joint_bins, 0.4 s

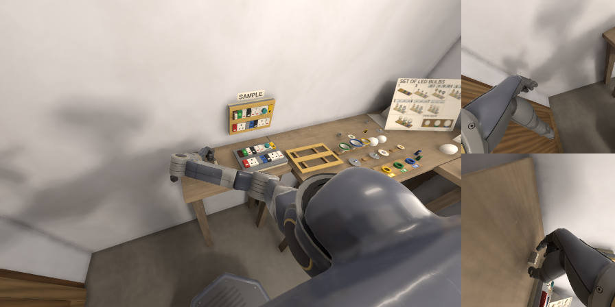R joints 21 49 -67 73 -12 -103 34, 562 -267 20, -22 -68 -70, 95 -31 0, 25, tips 15 19 124, 15 74 126, 7 43 74, -10 40 66, -21 40 59. L joints 83 93 -46 114 92 -97 32, 390 323 314, 0 0 -100, -100 0 0, 96, tips 15 12 123, 21 -106 124, 4 -106 125, -13 -107 122, -28 -104 102. Torso joints 521. Base. Head -35 45. Camera 101 -45 586, 58 -41 -70, -57 -82 0

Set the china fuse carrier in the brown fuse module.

156 117 144 163 150 147 130 66 128 128 128 128 128 128 128 128 128 128 128 128 128 128 128 128 128 128 128 128 128 128 255 128 128 128 128 128 128 128 128 128 128 128 128 128 128 128 129 128 128 128 128 128
